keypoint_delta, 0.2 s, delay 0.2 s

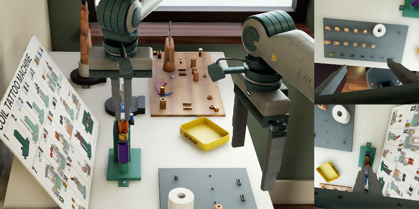R -69 607 1001, 0 98 18, -100 0 -2, 9. L 188 590 803, 0 100 0, -26 0 97, 128. Base. Camera 767, 1 50 86, 100 -1 0

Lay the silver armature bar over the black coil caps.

R500499502513499500487499500 B500500500
